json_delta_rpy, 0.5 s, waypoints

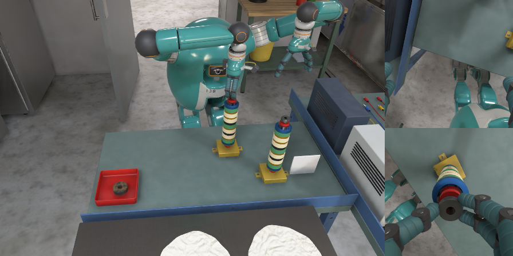R 412 -71 299, -1 0 -100, 77 -64 0, 20, tips 0 -19 145, 12 18 146, -12 18 146. L 380 216 322, 0 0 -100, 2 -100 0, 126, tips 0 75 145, 12 -74 146, -12 -74 146. Base. Camera 1254 -534 913, -73 26 -64, 34 94 -1

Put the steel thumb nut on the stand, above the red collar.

{"right": {"position": {"x": 2.5, "y": 1.0, "z": -0.9}, "rotation": {"roll": -0.1, "pitch": -0.1, "yaw": -65.4}, "grip": 0.04, "thumb": {"thumb_x": 0.0, "thumb_y": 16.2, "thumb_z": -6.9}, "index": {"index_x": 0.0, "index_y": -11.2, "index_z": -3.3}, "middle": {"middle_x": 0.0, "middle_y": -13.6, "middle_z": -4.7}}, "left": {"position": {"x": 0.2, "y": 0.0, "z": 0.1}, "thumb": {"thumb_x": 0.0, "thumb_y": -0.1, "thumb_z": -0.2}, "index": {"index_x": 0.0, "index_y": 0.0, "index_z": 0.3}, "middle": {"middle_x": 0.0, "middle_y": 0.0, "middle_z": 0.3}}}
